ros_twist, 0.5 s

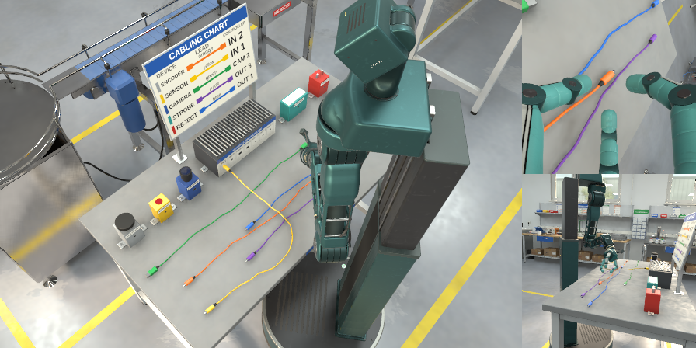R 71 -316 78, -44 -64 -63, -89 24 39, 42, tips 0 -29 152, 25 15 153, -25 14 152. Base. Camera 169 665 1311, 9 -57 -82, -99 -15 0

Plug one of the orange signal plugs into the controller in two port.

twist: {linear: {x: -0.036, y: -0.013, z: -0.062}, angular: {x: -0.03, y: 0.03, z: -0.16}}
gripper: {position: 0.042}
thumb: {thumb_x: 0.000, thumb_y: 0.000, thumb_z: 0.000}
index: {index_x: 0.000, index_y: 0.000, index_z: 0.000}
middle: {middle_x: 0.000, middle_y: 0.000, middle_z: 0.000}
cmd_vel: {linear: {x: 0.000, y: 0.000}, angular: {z: 0.000}}
